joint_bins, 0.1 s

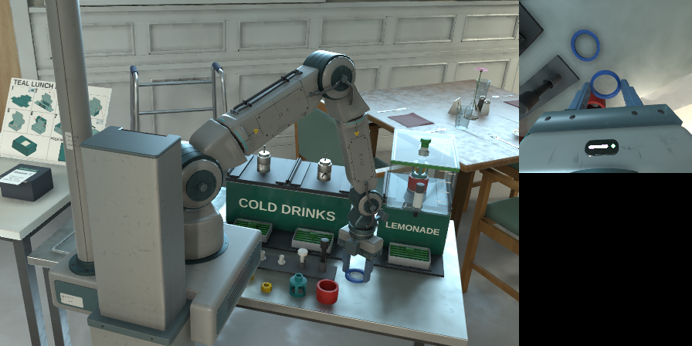R joints 39 59 -6 106 19 16 -34, 403 -329 765, 1 0 -100, -44 -90 -1, 56. Torso joints 598. Base. Camera -857 -427 1620, 87 26 -42, 30 -95 3

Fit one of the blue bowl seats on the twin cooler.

120 124 125 123 126 137 132 107 128 128 128 128
